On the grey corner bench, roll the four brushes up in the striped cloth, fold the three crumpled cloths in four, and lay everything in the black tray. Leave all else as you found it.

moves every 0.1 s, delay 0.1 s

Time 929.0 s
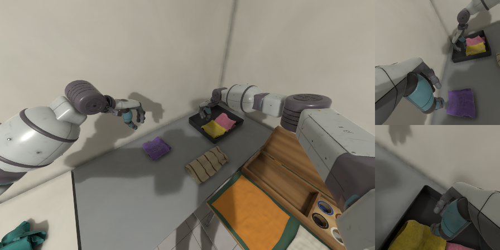C542 R533657445507599491439511578030t521533653i530583655m506583654e597566336 L436604365503600508465509407025t521464653i530419655m506419654e351594260 E490542

R502481496503502503500
R503482494503503502500
R504482492503504502500
R505483490502503502500
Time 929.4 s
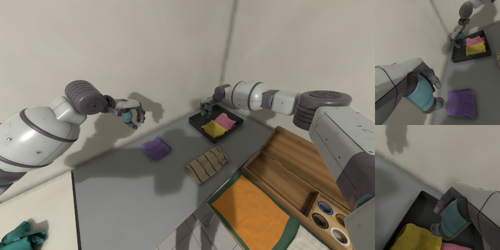C542 R533648443504600497442505581030t521533653i530583655m506583654e605561333 L436604365503600508465509407025t521464653i530419655m506419654e350594260 E490542

R506485489502503502500
R507487491502503502500e517489491
R505491492
R503494494501501501500
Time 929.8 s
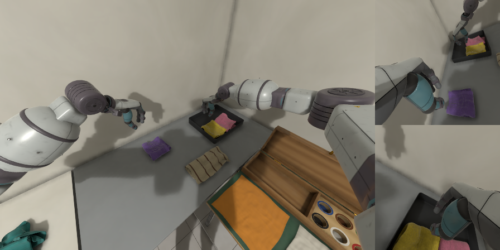C542 R536642439500600500445500584030t521533653i530583655m506583654e614556329 L436604365503600508465509407025t521464653i530419655m506419654e350594260 E490542

R502498497
hold
hold
hold
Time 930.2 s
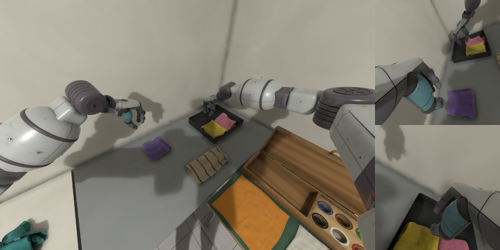C542 R537641438500600501446499584030t521533653i530583655m506583654e616556328 L436604365503600508465509407025t521464653i530419655m506419654e350594260 E490542

R501498494t500498500i500502499m500502500 L507504498500498500500t500502500i500498500m500498500
R502495487t500494500i500506499m500506500 L515508496500495500500t500506500i500495500m500495500
R505493480500500499500t500491500i500509500m500509500 L525513494499492500500t500509500i500492500m500491500
R506492475t500490500i500510500m500510500 L531515492499490500500t500510500i500490500m500490500
